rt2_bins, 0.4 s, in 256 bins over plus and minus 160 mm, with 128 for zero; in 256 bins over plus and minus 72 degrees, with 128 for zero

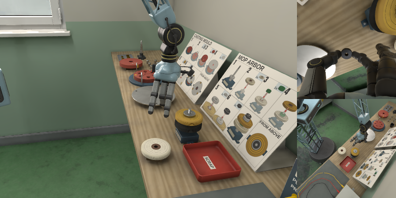R 724 -26 937, -1 0 -100, -85 -53 1, 29, tips 0 -27 176, 30 95 177, 0 25 178, -30 106 172. Base. Camera 137 -635 1372, 56 69 -45, 78 -62 2

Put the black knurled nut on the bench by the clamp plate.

0 128 129 86 128 128 128 232 128 128 128 128 128 128 128 128 128 128 128 128 128 128 128
